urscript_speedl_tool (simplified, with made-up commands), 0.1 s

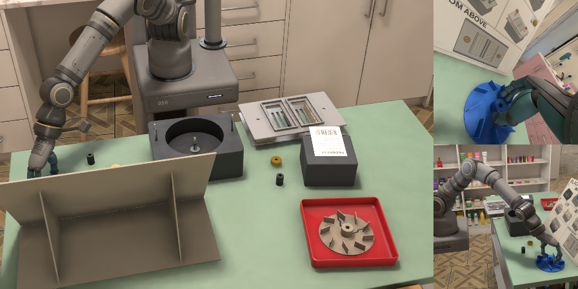R -406 938 995, 0 100 0, -45 0 -90, 34, tips 13 16 104, 20 62 105, 5 63 105. Base. Camera 1748, 0 64 77, 100 0 0

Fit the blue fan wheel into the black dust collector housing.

speedl(in_tool([0.000, 0.000, 0.011, 0.00, 0.00, 0.00]), a=5)
rq_move(201)
set_thumb([0.000, 0.022, 0.000])
set_index([0.000, 0.000, 0.000])
set_middle([0.000, 0.000, 0.000])
set_base([0.000, 0.000, 0.00])
